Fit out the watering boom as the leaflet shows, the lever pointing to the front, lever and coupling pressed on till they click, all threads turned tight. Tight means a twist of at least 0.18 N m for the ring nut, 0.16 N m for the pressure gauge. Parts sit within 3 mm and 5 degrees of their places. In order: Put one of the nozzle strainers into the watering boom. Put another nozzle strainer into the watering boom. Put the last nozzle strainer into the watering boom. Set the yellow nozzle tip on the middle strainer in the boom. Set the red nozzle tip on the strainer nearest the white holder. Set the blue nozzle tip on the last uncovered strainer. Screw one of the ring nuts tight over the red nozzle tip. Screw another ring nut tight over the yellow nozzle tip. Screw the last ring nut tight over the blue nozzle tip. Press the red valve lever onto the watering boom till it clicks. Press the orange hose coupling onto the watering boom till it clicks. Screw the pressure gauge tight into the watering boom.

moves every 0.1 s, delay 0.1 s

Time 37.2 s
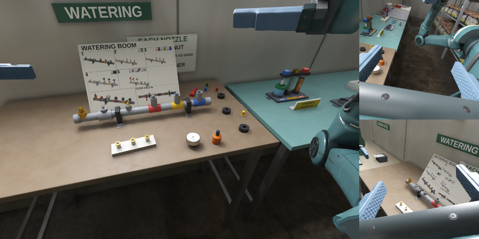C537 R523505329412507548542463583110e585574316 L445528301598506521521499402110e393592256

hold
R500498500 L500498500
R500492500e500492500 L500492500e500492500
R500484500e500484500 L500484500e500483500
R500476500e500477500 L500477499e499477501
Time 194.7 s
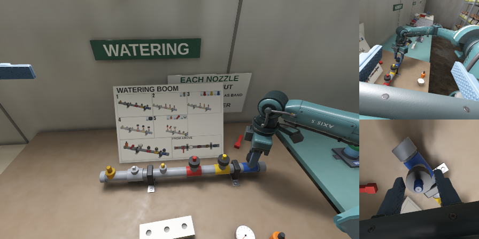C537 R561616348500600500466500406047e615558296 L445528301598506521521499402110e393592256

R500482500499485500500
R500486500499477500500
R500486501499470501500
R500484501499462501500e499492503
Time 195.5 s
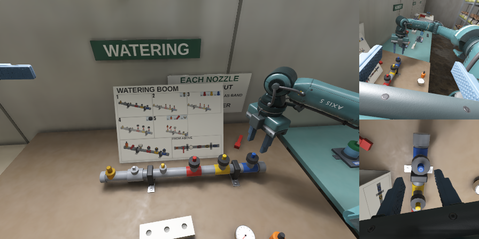C537 R560602349499600498544499410047e614555298 L445528301598506521521500402110e393592256

R500509517499452503500
R500511517500452503500
R501511517500453503500
R501511516500452503500
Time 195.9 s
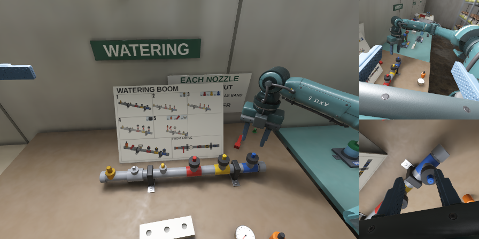C537 R560605356497600496591501458047e610557302 L445529301598506521521499402110e393592256

R501510517500452503500
R501510517501452504500
R500510517501452504500
R500510517501452504500
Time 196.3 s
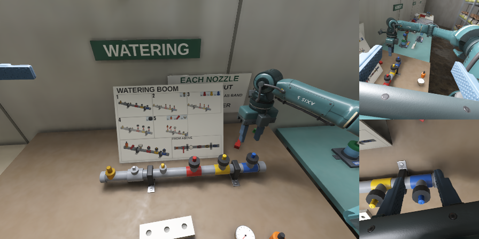C537 R561609363496600493597506525047e606559306 L445529301598506521521499402110e393592256

R501510517500453504500
R501511517500452505500
R501511516501452505500
R501511516501453505500
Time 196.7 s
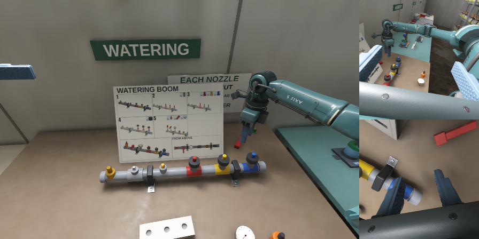C537 R561614371495599490551511586047e599562311 L445529301598506521521499402110e393592256

R501511516501453505500
R501512516501452506500
R501513515501452506500
R501514514501453506500
